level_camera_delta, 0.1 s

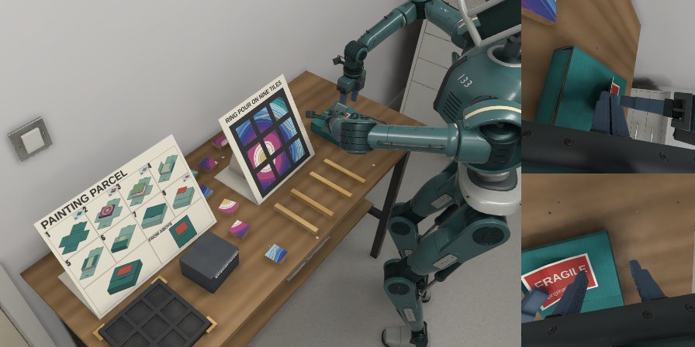R 319 1062 1410, 1 100 -1, 68 0 73, 60. L 254 1059 1330, 9 54 84, 42 -78 45, 0. Base. Camera 1129, 0 71 70, 100 0 0

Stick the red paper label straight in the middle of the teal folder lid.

R501513496 L499507498500500500499 B500500500
